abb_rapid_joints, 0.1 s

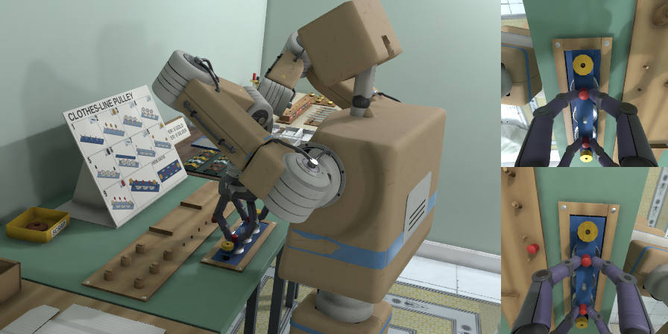R joints 124 1 -107 117 -61 19 14, 291 -64 46, 0 1 -100, -98 -20 0, 13, tips 0 -13 146, 0 17 147. L joints 121 -2 -102 119 -66 18 43, 267 52 46, 0 0 -100, 98 20 0, 13, tips 0 14 146, 0 -16 147. Torso joints 373. Base. Camera -325 1147 635, 44 -84 -32, -87 -49 9
T_ROB_R: MoveAbsJ [123.9,1.0,-107.4,116.6,-61.3,19.4,14.4], vmax, fine, tool0;
T_ROB_R: g_MoveTo 13.4;
T_ROB_R: Set_thumb [0.0,-13.0,146.1];
T_ROB_R: Set_index [0.0,17.0,147.1];
T_ROB_L: MoveAbsJ [121.5,-1.5,-101.8,119.0,-65.7,17.9,43.2], vmax, fine, tool0;
T_ROB_L: g_MoveTo 13.0;
T_ROB_L: Set_thumb [0.0,14.0,146.5];
T_ROB_L: Set_index [0.0,-15.5,146.8];
Set_torso [372.8];
Set_base [0.0,0.0,0.0];

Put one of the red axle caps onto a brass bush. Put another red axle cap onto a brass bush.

T_ROB_R: MoveAbsJ [124.1,1.1,-107.2,116.7,-61.4,19.7,14.4], vmax, fine, tool0;
T_ROB_R: g_MoveTo 20.5;
T_ROB_R: Set_thumb [0.0,-17.1,146.0];
T_ROB_R: Set_index [0.0,20.6,146.7];
T_ROB_L: MoveAbsJ [121.7,-1.5,-101.5,119.0,-65.7,18.3,43.3], vmax, fine, tool0;
T_ROB_L: g_MoveTo 22.0;
T_ROB_L: Set_thumb [0.0,19.1,146.4];
T_ROB_L: Set_index [0.0,-21.1,146.8];
Set_base [0.1,0.0,0.0];
